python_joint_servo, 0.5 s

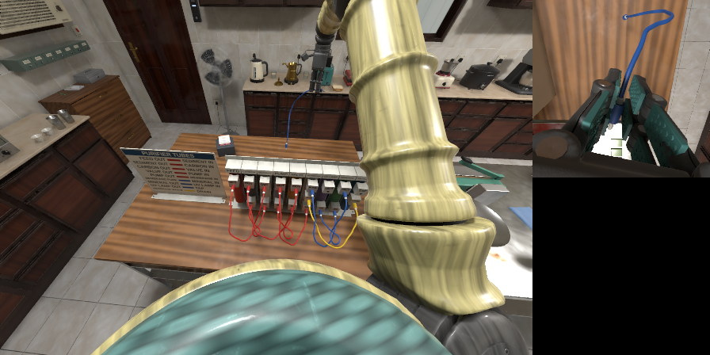R joints 129 8 -24 58 14 -72 102, 912 -513 482, 0 -1 -100, 79 -62 0, 13. Torso joints 823. Base. Head -17 48. Camera 126 -24 827, 64 -20 -74, -29 -96 0
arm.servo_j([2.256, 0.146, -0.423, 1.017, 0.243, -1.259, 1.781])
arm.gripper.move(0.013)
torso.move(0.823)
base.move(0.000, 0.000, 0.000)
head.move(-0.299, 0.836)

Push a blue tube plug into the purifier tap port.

arm.servo_j([2.332, 0.205, -0.320, 0.875, 0.093, -1.438, 1.239])
arm.gripper.move(0.000)
